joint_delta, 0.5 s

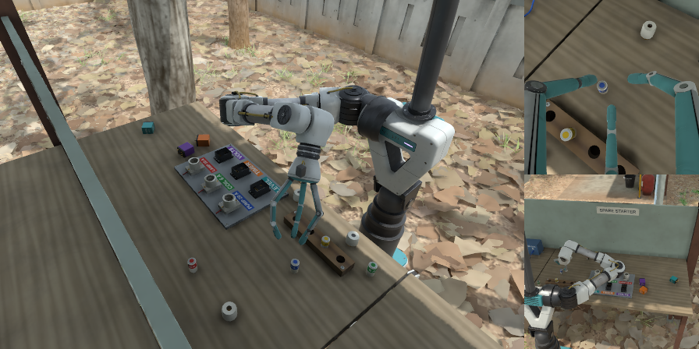R joints 95 41 -61 129 -108 87 -11, 517 8 114, 51 37 -78, 17 -93 -32, 54, tips 0 -32 200, 30 17 200, -29 17 200. Torso joints 205. Base. Camera 897 378 775, -46 -60 -65, -80 60 1

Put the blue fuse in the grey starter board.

R452515490512472431424490t500502500i496498500m504498500 B500500500
